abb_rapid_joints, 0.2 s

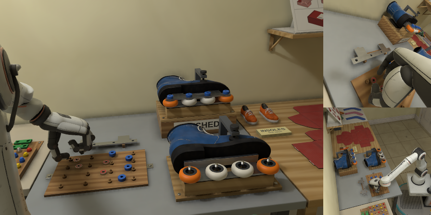R joints -35 15 101 -62 72 77, 596 223 29, 0 0 -100, 74 -67 0, 16, tips 24 40 154, 24 93 157, 9 62 105, -14 57 94, -30 55 85. Torso joints 318. Base. Camera -110 -239 516, 90 20 -38, 19 -98 -5
MoveAbsJ [-34.9,15.4,101.1,-61.8,72.4,76.7], vmax, fine, tool0;
g_MoveTo 16.3;
Set_thumb [24.2,39.8,154.2];
Set_index [24.2,93.1,156.6];
Set_middle [9.0,61.6,105.4];
Set_ring [-14.1,57.3,94.0];
Set_little [-30.4,55.5,84.9];
Set_torso [318.0];
Set_base [0.0,0.0,0.0];

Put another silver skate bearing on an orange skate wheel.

MoveAbsJ [-34.4,16.4,101.7,-61.8,70.5,78.3], vmax, fine, tool0;
g_MoveTo 16.4;
Set_thumb [24.3,39.7,154.2];
Set_index [24.0,93.7,155.8];
Set_middle [8.9,61.7,105.1];
Set_ring [-14.2,57.4,94.1];
Set_little [-29.4,55.9,85.1];
